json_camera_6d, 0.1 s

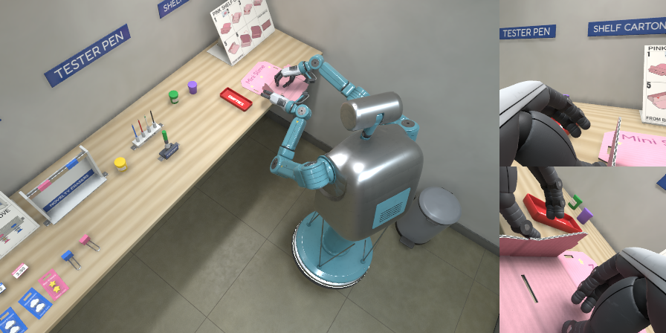R 170 -438 1829, -33 49 81, -94 -22 -25, 21, tips 14 29 124, 21 65 126, 4 65 126. L 104 -369 1749, -35 -40 85, 87 20 45, 44, tips 15 -20 124, 21 -78 125, 4 -79 125. Base. Camera 2143, 5 -53 -84
{"right": {"position": [0.170, -0.438, 1.829], "rotation": [-0.053, 0.845, -0.533, -0.942, -0.219, -0.254], "gripper": 0.021, "thumb": [0.014, 0.029, 0.124], "index": [0.021, 0.065, 0.126], "middle": [0.004, 0.065, 0.126]}, "left": {"position": [0.104, -0.369, 1.749], "rotation": [0.345, -0.897, -0.276, 0.870, 0.196, 0.452], "gripper": 0.044, "thumb": [0.015, -0.020, 0.124], "index": [0.021, -0.078, 0.125], "middle": [0.004, -0.079, 0.125]}, "base": [0.000, 0.000, 0.000]}

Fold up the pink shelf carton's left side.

{"right": {"position": [0.171, -0.432, 1.839], "rotation": [-0.053, 0.841, -0.538, -0.944, -0.218, -0.247], "gripper": 0.038, "thumb": [0.016, 0.012, 0.126], "index": [0.021, 0.065, 0.126], "middle": [0.004, 0.065, 0.126]}, "left": {"position": [0.111, -0.378, 1.760], "rotation": [0.348, -0.918, -0.188, 0.870, 0.242, 0.430], "gripper": 0.046, "thumb": [0.020, -0.017, 0.124], "index": [0.021, -0.078, 0.125], "middle": [0.004, -0.078, 0.125]}, "base": [0.000, 0.000, 0.000]}
